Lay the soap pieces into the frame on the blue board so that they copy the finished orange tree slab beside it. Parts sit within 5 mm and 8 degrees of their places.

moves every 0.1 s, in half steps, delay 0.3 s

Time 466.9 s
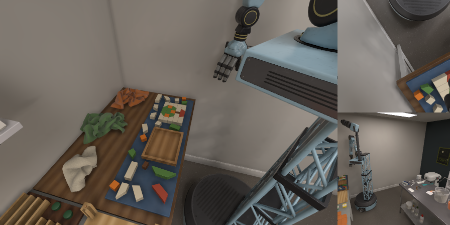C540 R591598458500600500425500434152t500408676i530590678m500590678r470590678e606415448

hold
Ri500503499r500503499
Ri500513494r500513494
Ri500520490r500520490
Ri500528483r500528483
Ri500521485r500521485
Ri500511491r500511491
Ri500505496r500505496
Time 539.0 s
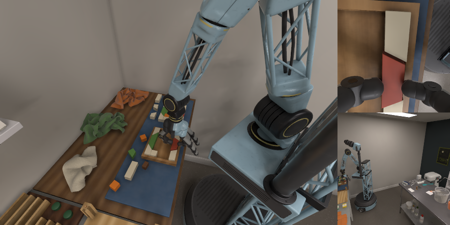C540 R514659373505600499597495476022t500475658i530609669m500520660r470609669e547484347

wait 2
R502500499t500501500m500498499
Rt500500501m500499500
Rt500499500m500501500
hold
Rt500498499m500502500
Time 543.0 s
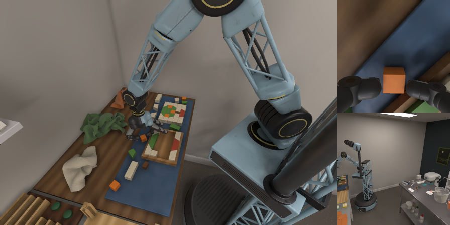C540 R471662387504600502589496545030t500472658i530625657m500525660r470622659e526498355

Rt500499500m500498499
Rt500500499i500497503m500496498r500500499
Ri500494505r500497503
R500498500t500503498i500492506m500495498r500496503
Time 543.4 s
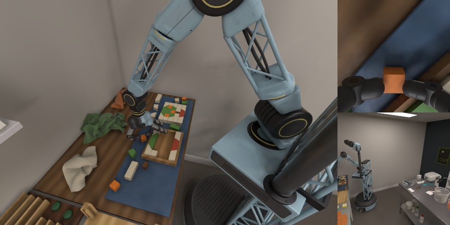C540 R471662387504600502589496545022t500476658i530625657m500521661r470621660e526498355

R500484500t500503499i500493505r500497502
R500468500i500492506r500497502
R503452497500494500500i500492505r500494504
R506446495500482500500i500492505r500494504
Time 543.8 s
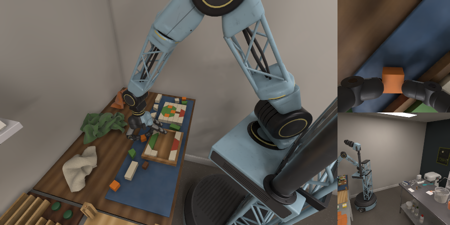C540 R471662387504600502589496545022t500475658i530619662m500520660r470617663e526498355

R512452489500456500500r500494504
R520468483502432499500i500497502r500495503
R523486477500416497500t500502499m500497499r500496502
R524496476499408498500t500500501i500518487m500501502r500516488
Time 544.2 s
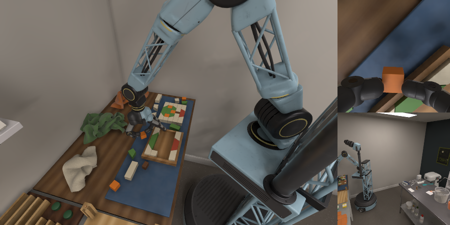C540 R472653386503600502587496550022t500475658i530609669m500520660r470611667e532493354

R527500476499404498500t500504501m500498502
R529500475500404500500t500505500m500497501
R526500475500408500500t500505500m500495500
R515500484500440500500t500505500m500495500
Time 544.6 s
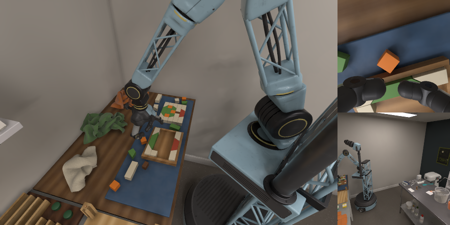C540 R476649382502600504547496588014t500478657i530610668m500515659r470611668e540488357

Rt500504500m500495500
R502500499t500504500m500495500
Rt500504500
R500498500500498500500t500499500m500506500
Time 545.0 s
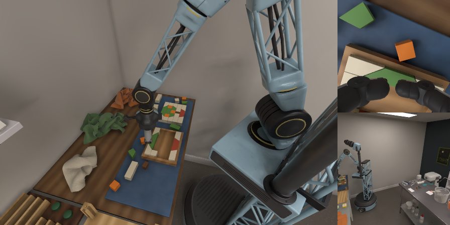C540 R481649378499600505488495599006t500483658i530624657m500512660r470624658e545485362

R498494501500490500500t500494500m500510500
R497490503500476500500t500490500m500512500
R495486504500452500500t500488501m500512500
R495486504501430502500t500490501m500509500
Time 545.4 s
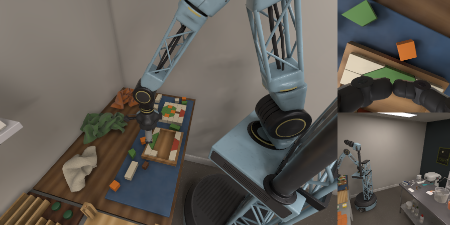C540 R481649378499600505487495599000t500486658i530625657m500509660r470624657e545485362

R493492504503416500500t500494500
R494496505503408500500
R491498505500406500500
R492500507500406500500
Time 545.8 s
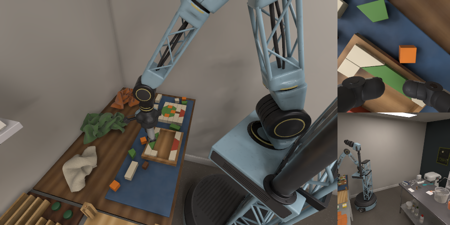C540 R480647378497600505457495590025t500475659i530625657m500523660r470624657e547483366

R492500507498406501500
R493500504498406501500
R492500507498406501500
R492500507500406503500
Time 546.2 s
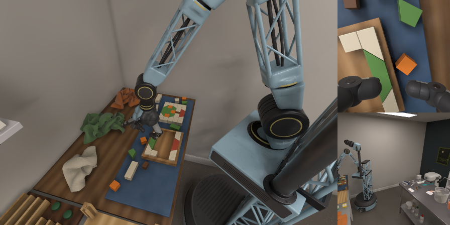C540 R478646379494600503410493544030t500472658i530625657m500525660r470624657e549483374

R490500506500406503500
R491500505498404501500
R490500506498404501500
R491500508498406501500
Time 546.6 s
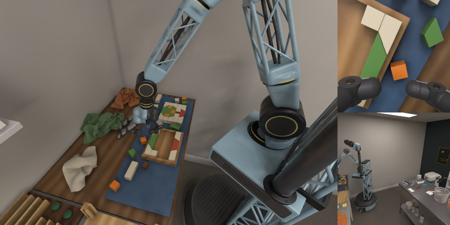C540 R477646380493600498403492478030t500472658i530625657m500525660r470624657e550485386

R491500505497406500500
R491504505497406500500
R490514506497406500500
R490526506498408501500
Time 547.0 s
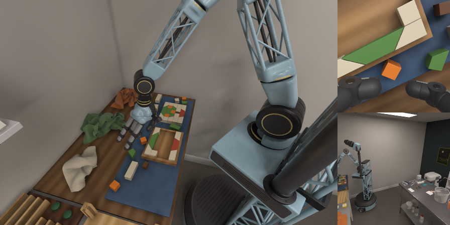C540 R475646381495600493439491421030t500472658i530625657m500525660r470624657e551489400

R491538505497414500500
R493544504497428500500
R496538501500454500500
R497526500500476500500
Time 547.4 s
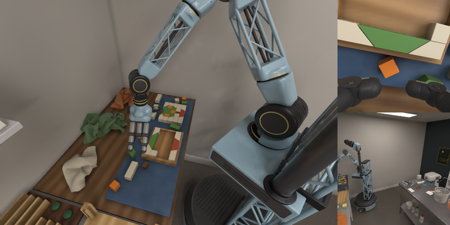C540 R473649382500600490502490401030t500472658i530625657m500525660r470624657e549498415

R500512497
hold
hold
hold
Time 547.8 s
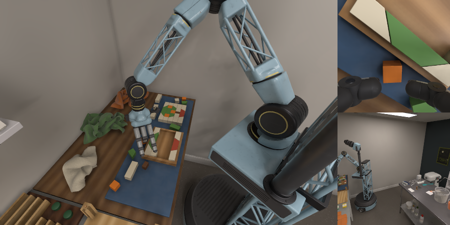C540 R472656383505599490538489408030t500472658i530625657m500525660r470624657e544506423

R501512502
R501524502
R502528499500498500500
R502522499
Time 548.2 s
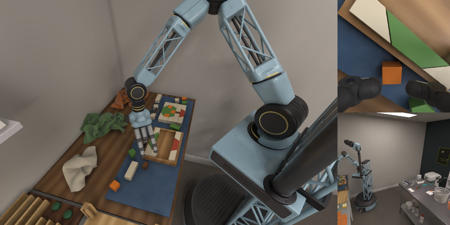C540 R472657383505599490539489408030t500472658i530625657m500525660r470624657e543507423

R502512499
hold
hold
hold
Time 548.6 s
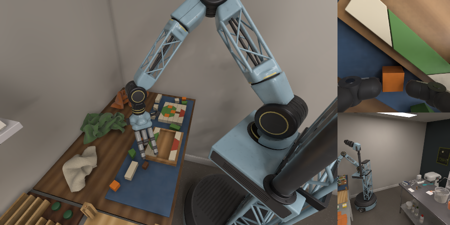C540 R472661383505599490539489409030t500472658i530625657m500525660r470624657e541509423

Rt500505500m500496500
Rt500507500m500495500
Rm500495500
Rm500495500
Rt500499499i500499501m500497499r500499500
Rt500500498i500496503m500497498r500497503
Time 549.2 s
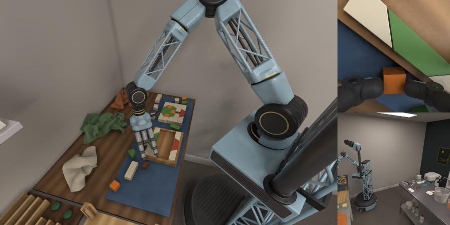C540 R472662383505599490539489409023t500476658i530625657m500522660r470624657e540509423

Ri500494505m500497498r500494505
Ri500494505r500492506
Ri500492506
Rr500494504
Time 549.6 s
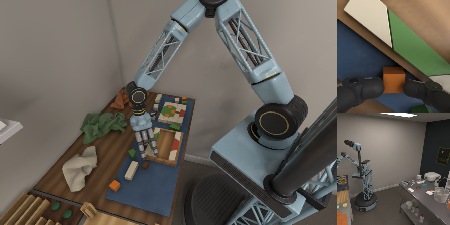C540 R472662383505599490539489409022t500476658i530622659m500521660r470623659e540509423

Rm500497499r500495503
R498492501t500502499i500493505m500496498r500495504
R498480501i500492505r500495504
R503462497501504502500i500492505r500496503
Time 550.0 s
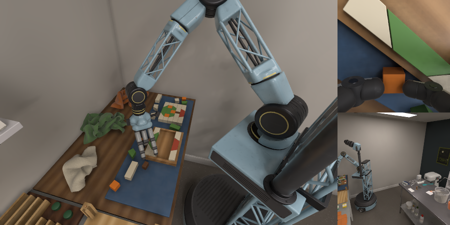C540 R472662383505599490539488409022t500476657i530617663m500521660r470614665e540509424

R511448491501510502500i500495503r500496502
R528448478500528500500i500497502
R551464461500552500500
R567486446500568500500
